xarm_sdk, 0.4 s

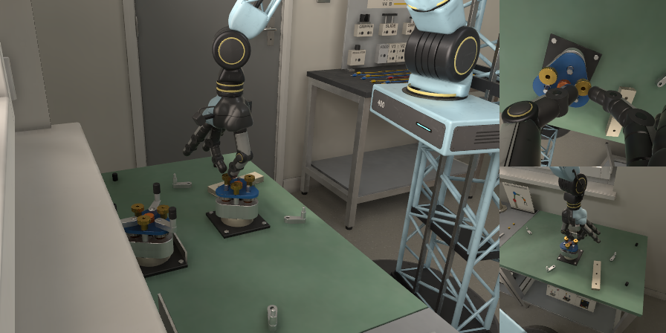R 618 56 140, 2 -2 -100, 52 -85 3, 13, tips 0 -18 175, 30 119 162, 0 17 178, -30 117 164. Base. Camera 792 1020 562, -21 -89 -40, -98 22 2
arm.set_servo_cartesian([618.1, 56.5, 139.9, 178.3, -0.3, 31.3])
arm.set_gripper_position(70)
arm.move_thumb(0.0, -18.5, 175.3)
arm.move_index(30.3, 119.5, 161.7)
arm.move_middle(0.0, 17.4, 177.7)
arm.move_ring(-30.3, 117.0, 163.7)
base.move(0.0, 0.0, 0.0)

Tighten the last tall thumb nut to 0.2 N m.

arm.set_servo_cartesian([618.6, 56.7, 143.2, 178.4, -0.3, 31.4])
arm.set_gripper_position(109)
arm.move_thumb(0.0, -22.5, 175.2)
arm.move_index(30.3, 124.4, 157.3)
arm.move_middle(0.0, 20.4, 177.7)
arm.move_ring(-30.3, 124.5, 156.8)
